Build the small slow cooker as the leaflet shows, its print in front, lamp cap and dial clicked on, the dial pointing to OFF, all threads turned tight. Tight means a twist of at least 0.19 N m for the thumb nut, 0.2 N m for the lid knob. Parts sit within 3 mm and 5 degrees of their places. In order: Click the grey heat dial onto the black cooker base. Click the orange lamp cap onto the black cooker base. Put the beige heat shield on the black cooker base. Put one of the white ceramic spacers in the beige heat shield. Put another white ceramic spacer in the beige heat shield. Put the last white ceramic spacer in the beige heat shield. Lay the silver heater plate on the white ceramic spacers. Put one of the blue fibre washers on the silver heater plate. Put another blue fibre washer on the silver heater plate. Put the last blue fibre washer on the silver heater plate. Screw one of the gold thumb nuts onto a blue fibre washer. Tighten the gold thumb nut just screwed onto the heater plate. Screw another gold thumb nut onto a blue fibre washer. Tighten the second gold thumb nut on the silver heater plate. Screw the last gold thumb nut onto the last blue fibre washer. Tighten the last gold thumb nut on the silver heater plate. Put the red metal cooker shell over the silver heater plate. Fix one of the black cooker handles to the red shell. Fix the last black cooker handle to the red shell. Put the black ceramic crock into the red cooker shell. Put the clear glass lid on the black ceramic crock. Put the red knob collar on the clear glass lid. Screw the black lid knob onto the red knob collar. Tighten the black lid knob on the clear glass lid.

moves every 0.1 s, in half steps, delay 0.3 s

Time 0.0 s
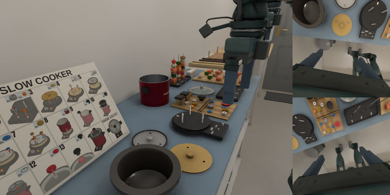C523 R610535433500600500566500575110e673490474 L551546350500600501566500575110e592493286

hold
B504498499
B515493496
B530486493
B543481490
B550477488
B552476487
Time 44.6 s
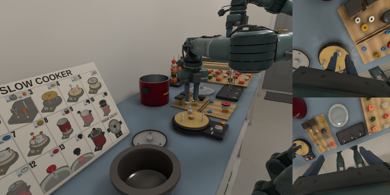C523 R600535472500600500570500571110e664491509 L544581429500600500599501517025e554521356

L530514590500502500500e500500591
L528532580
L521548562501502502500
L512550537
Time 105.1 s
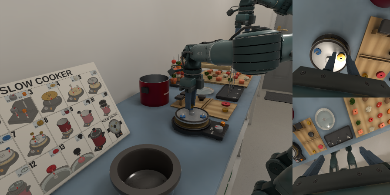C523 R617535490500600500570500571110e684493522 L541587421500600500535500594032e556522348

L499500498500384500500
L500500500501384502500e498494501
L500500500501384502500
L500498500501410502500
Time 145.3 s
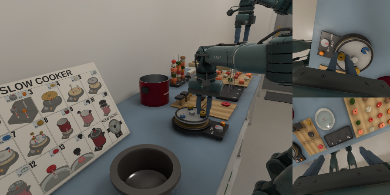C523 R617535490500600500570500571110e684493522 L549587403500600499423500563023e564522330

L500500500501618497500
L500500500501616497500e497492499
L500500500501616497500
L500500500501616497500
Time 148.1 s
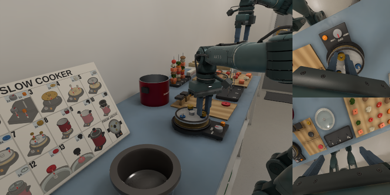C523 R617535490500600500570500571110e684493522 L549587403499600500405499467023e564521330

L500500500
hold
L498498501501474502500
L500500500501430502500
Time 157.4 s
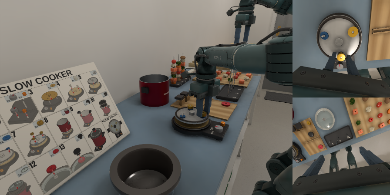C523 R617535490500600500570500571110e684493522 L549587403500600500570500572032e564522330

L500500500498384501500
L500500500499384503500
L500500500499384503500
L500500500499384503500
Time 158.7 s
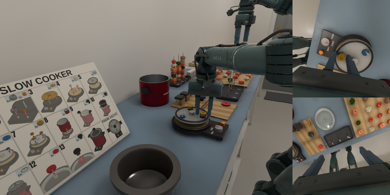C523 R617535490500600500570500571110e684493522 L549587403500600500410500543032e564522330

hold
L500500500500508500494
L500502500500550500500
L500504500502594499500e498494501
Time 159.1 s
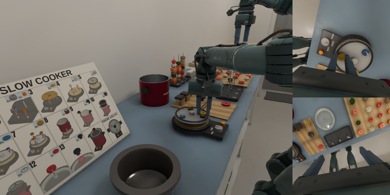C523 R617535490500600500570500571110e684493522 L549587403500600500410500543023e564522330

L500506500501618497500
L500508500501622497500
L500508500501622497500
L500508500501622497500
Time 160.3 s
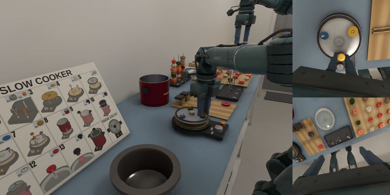C523 R617535490499600500570500571110e684493522 L549588403500600500594501535023e564522330

L500508500501622497500
L500508500501622497500
L500508500501622497500
L500508500499622498500
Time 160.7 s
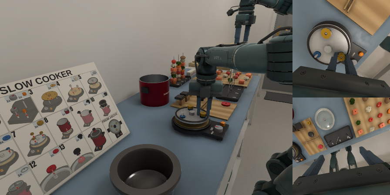C523 R617535490499600500570500571110e684493522 L549588403500600500581500441023e564521330

L500508500499622498500
L500508500501622497500
L500508500501622497500e497494502
L500508500499614498500
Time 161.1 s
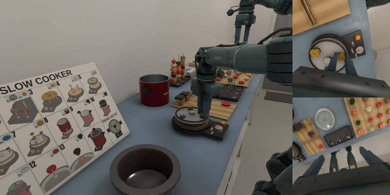C523 R617535490499600500570500571110e684493522 L549588403499600500506500400023e564522330

L500508500499574498500
hold
hold
hold
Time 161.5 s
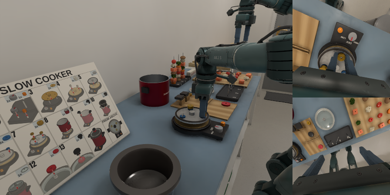C523 R617535490499600500570500571110e684493522 L549588403500600500445500416023e564521330

L502504499500504500510
L502500499500502500509
hold
hold
hold
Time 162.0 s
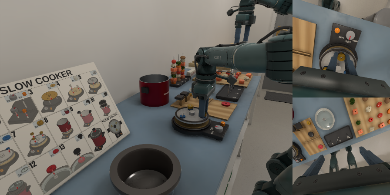C523 R617535490500600500570500571110e684493522 L549588403500600500444500417027e564521330

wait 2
L499482503
L500464507500496500500
L502464525500472500500
L503474546500444500500
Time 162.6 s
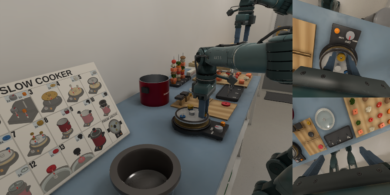C523 R617535490500600500570500571110e684493522 L549588403500600500444500417032e564521330

L503484560498424501500
L503490567498416501500
L504492569500412500500e472502563
L504492569501412502500e476500566
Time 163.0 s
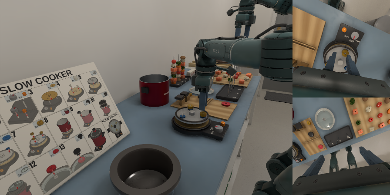C523 R617535490500600500570500571110e684493522 L550581410500600500468500405032e560521337

L504492569499412503500e478498569
L504494569499412503500e481500567
L504494569501412502500e485500569
L504492569501412502500
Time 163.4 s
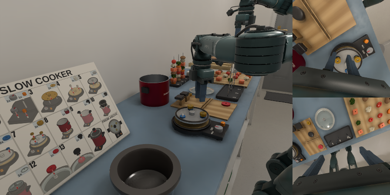C523 R617534490500600500570500571110e684492522 L551579425500600500530500405032e555521351

L503492570501412502500
L504494569501412502500
L504492569501412502500
L504492569501414502500e501494571
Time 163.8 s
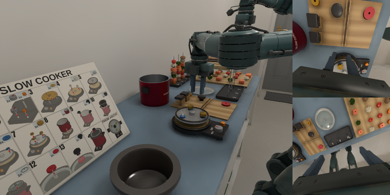C523 R617535490500600500570500571110e684492522 L552577439500600500581500442032e552522366

L504492569501414502500e504492564
L504492569501412502500e507494569
L503494567501412502500
L502496565501414502500
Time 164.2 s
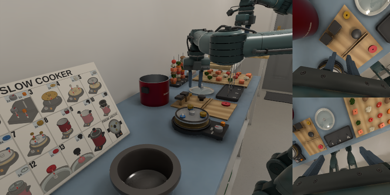C523 R617535490500600500570500571110e684492522 L553576456500600500600500509032e553521380

L503500560501414502500
L504508554501412502500
L503518548501416502500
L502530544501424502500e517510541
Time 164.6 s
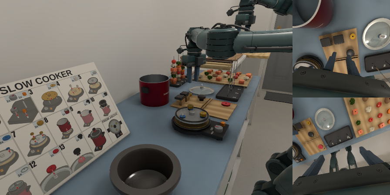C523 R617535490500600500570500571110e684493522 L554575468500600500580500561032e555521394

L502556539501454502500e519522540
L500574536501484502500e521534539
L501572523e515530523
L499550510
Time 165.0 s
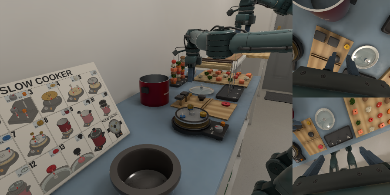C523 R617534490500600500570500571110e684492522 L555580478500600499534500594032e559524404

L499524503
hold
hold
hold
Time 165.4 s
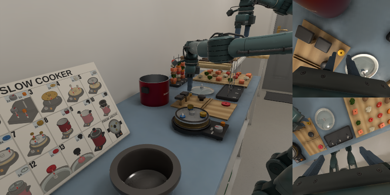C523 R617535490500600500570500571110e684493522 L555593482500600500531500595032e562529408

L502506499500498500500
L503514498500496500500
L503524498500496500500
L502528499
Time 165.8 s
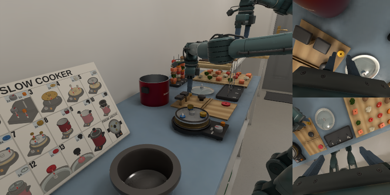C523 R617535490500600500570500571110e684493522 L555594482500600500531500595032e562530408

L500524500
L500516500
L500508500
hold
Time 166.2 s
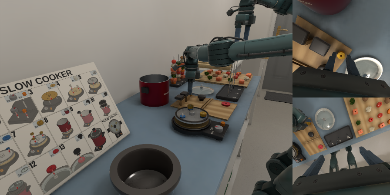C523 R617535490500600500570500571110e684493522 L556599482500600500529500596032e562532408

hold
L500500500500500500468
hold
hold
hold
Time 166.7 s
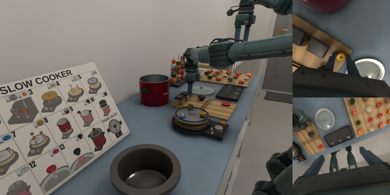C523 R617535490500600500570500571110e684493522 L556600482500600500529500596031e562533408

hold
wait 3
L500478500
L499454496
L493424478500498500500
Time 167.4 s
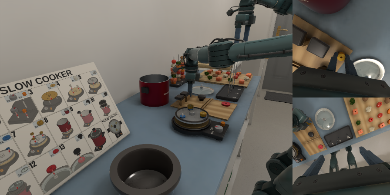C523 R617535490500600500570500571110e684493522 L556600482500600500529500596023e562533408

L486410452500496500500
L473424418501490497500e463460417
L464454390499484498500
L459480374499482498500
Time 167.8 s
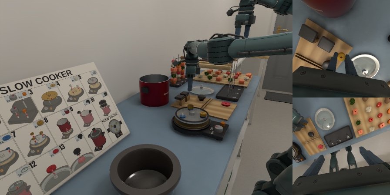C523 R617535490500600500570500571110e684493522 L554586477499600500528500596023e558527402

L455496369499484498500
L455502369499486498500
L457504371499486498500
L457502371499484498500e514492381
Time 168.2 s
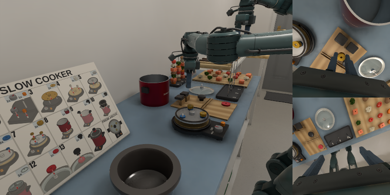C523 R617535490500600500570500571110e684493522 L545579453500600501517499599023e552523377

L457502371500482500500e520488392
L458502377500482500500e527488399
L462502386499484498500
L471500411499488498500
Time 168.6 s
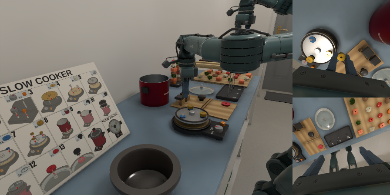C523 R617535490500600500570500571110e684493522 L535580425500600501505499600023e555522352

L482500443500492500500
L491500475
L497500492
hold
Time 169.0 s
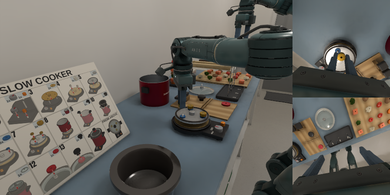C523 R617535490499600500570500571110e684493522 L529580406500600501496499600023e560521337

L500500500
hold
L506506501499500503500
L512514500
L511518498
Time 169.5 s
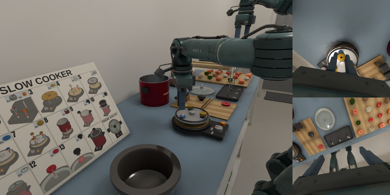C523 R617535490500600500570500571110e684493522 L529580405500600501496499600023e561521336

L504520499
L503518501
L501516502
L500516500
